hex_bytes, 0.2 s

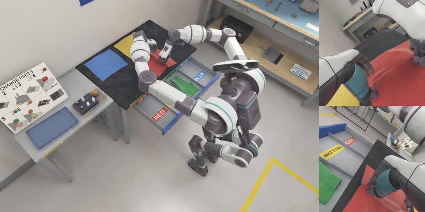R 126 1291 1253, 0 100 1, -66 0 -75, 0, tips 21 47 154, 28 62 155, 6 59 154. L 11 1294 1373, 0 100 0, -66 0 -75, 52, tips 21 -22 153, 30 -96 155, 5 -92 155. Base. Camera 2158, 6 84 54, 100 -7 0

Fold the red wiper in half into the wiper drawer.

800800800800800800FFF8008008008008008008008008008107EF80C800800800896800800800800800800800800800800800800
